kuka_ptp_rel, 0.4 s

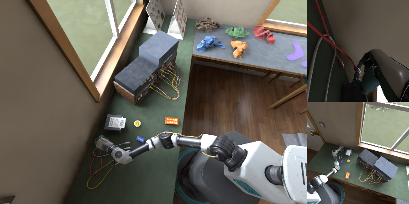R joints 21 45 59 -35 -61 48, 415 -765 58, -33 -72 -61, 64 -65 41, 2, tips 18 35 106, 18 58 108, 6 45 62, -10 43 56, -22 42 51. Torso joints 245. Base. Camera 378 -356 1054, -37 -30 -88, -68 73 3

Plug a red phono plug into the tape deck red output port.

PTP_REL {A1 -10.10, A2 6.95, A3 8.55, A4 -8.17, A5 2.32, A6 12.63}
GRIP(0.0)
SET_thumb({thumb_x -0.1, thumb_y -5.2, thumb_z 3.1})
SET_index({index_x -1.1, index_y 5.0, index_z 3.8})
SET_ring({ring_x 0.5, ring_y 1.5, ring_z -0.6})
